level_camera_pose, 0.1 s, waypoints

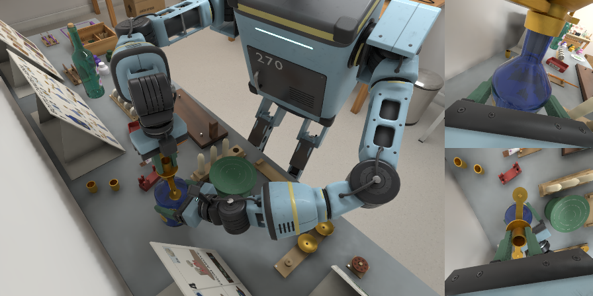R -123 544 436, 1 100 0, 80 -1 60, 27. L -129 684 439, -82 34 46, 49 -1 87, 89. Base. Camera 776, 2 74 67, 100 -2 0
R469636359501600500580499560027 L468671360418534546549499587089 B500500500

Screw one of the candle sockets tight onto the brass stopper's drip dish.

R469636359502600500579498561037 L468671360419536546549499587079 B499501500
